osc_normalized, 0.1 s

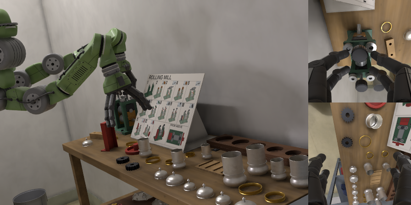R 380 -499 183, 15 -15 -98, 99 1 15, 126, tips 18 -74 147, 18 74 147, -18 74 147, -18 -74 147. L 612 -13 203, 1 10 -99, -100 9 0, 40, tips 18 28 146, 18 -28 146, -18 -27 146, -18 28 146. Base. Camera -193 -1706 430, 48 86 -16, 84 -51 -17

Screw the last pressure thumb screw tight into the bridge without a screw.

[0.000, 0.000, 0.000, 0.000, 0.000, 0.000, -1.00, 0.000, 0.000, 0.000, 0.000, 0.000, 0.000, 0.000, 0.000, 0.000, 0.000, 0.000, 0.000, -0.020, -0.006, 0.000, 0.001, 0.000, 0.338, 0.36, 0.000, 0.000, 0.000, 0.000, 0.000, 0.000, 0.000, 0.000, 0.000, 0.000, 0.000, 0.000, 0.000, 0.000, 0.000]
